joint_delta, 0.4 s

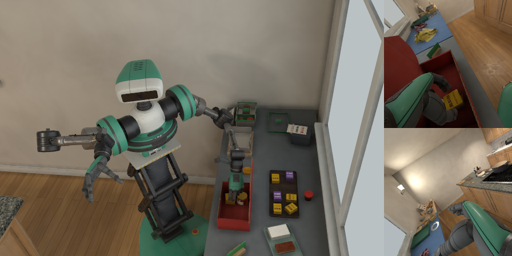R joints 5 115 27 118 54 -77 151, 494 -401 627, 95 3 -31, 5 -100 4, 96, tips 15 -12 123, 21 106 124, 4 106 125, -13 107 122, -28 104 102. L joints 10 48 -21 111 59 -68 -3, 412 207 70, -19 -7 -98, -82 56 12, 48, tips 15 -16 124, 24 -78 125, 7 -78 125, -10 -40 66, -22 -39 60. Torso joints 371. Base. Camera 1446 -565 1607, -67 38 -64, 56 82 -10

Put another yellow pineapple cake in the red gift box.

R502499500502500498500500 L379600649619568503500517t500509500i500491500m500491500r500500500l501499499 B500500500
